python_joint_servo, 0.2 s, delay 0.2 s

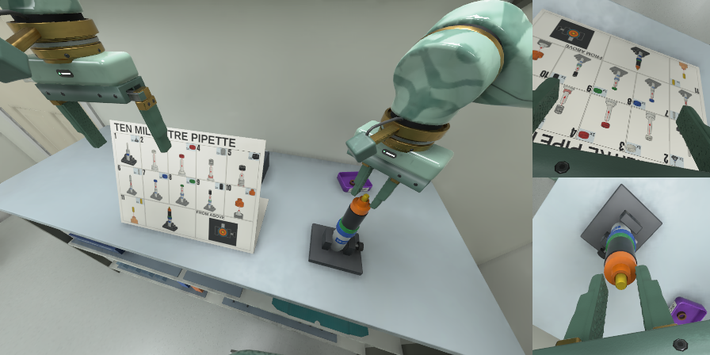R joints 126 42 -95 120 -105 110 -93, 415 -155 231, 0 0 -100, 71 71 0, 28. L joints 157 53 -119 113 164 -116 91, 414 261 320, 0 0 -100, 1 100 0, 110. Torso joints 248. Base. Camera 186 8 485, 71 7 -70, 10 -99 0
right.servo_j([2.194, 0.737, -1.660, 2.097, -1.834, 1.926, -1.630])
right.gripper.move(0.028)
left.servo_j([2.746, 0.925, -2.083, 1.977, 2.857, -2.021, 1.593])
left.gripper.move(0.110)
torso.move(0.248)
base.move(0.000, 0.000, 0.000)

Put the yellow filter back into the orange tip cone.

right.servo_j([2.239, 0.736, -1.642, 2.081, -1.804, 1.969, -1.659])
left.servo_j([2.747, 0.926, -2.083, 1.978, 2.858, -2.022, 1.594])
